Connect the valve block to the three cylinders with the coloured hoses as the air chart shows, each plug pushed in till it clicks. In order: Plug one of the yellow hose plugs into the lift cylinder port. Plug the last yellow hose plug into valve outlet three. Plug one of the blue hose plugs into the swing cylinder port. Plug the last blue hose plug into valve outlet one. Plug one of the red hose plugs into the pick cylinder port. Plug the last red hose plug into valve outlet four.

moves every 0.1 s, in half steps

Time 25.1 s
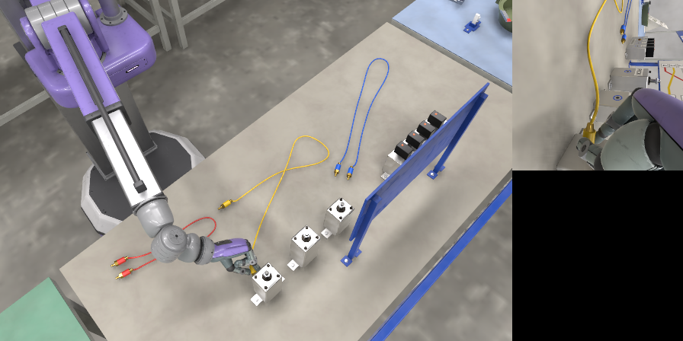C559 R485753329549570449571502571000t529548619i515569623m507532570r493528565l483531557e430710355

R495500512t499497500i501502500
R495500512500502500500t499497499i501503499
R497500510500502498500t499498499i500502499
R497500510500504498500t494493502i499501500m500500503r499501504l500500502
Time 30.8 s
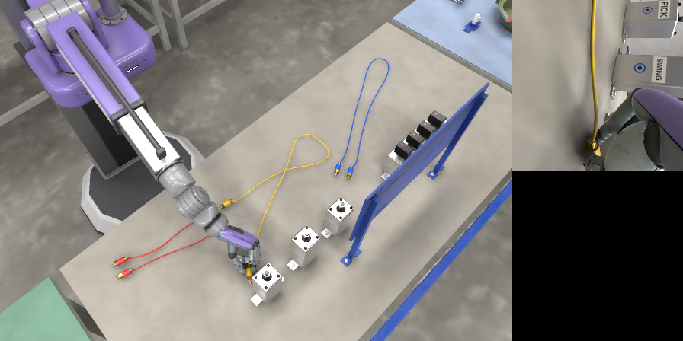C559 R482763334509567426599502513000t514540622i516565623m506536585r492530573l483531564e435719383

Rt503516493i502486497m500498496r500499496l501499496
R498488500500498500500t503520491i502482495r500499496l500499496
R496472502500492500500t504522489i503479494m500498496r500499496
R494458502500484500500t503520491i503482495m500498496r500499496l500500498
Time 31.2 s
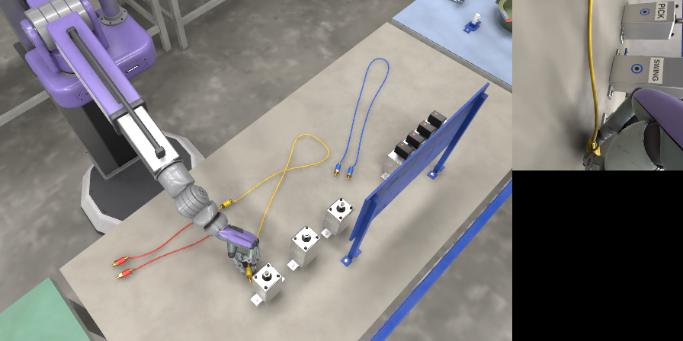C559 R482760334510567427599502515000t515540622i515564622m506536583r492529569l483530559e435717383

R492456502500474500500t502513495i502490498m500498496r500499496l500501498
R490460505500468500500t501514494i501488497m500499496r500500496
R490460507500466500500t502516493i501485496m501499496
R486464509500464500500t502519491i502481495m501499496r500500497
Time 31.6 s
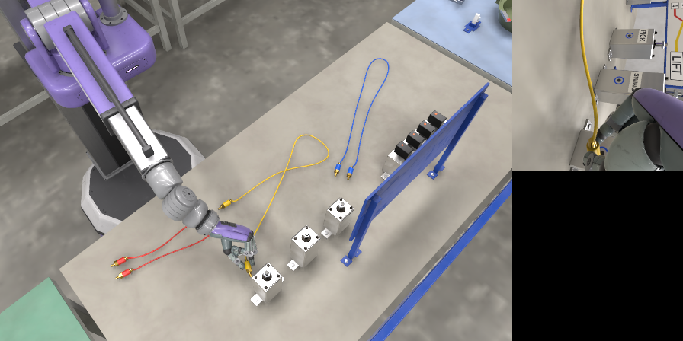C559 R481753335522567429595502532000t515540622i516565623m506535581r492528565l483531557e430710378

R485466513500464500500t503521490i503479494m500499496r500500497
R481468517500464500500t503524488i504476493m500499496
R479472521502464500500t504525486i505473491m500499496
R485478513502468500500t504525487m500499496
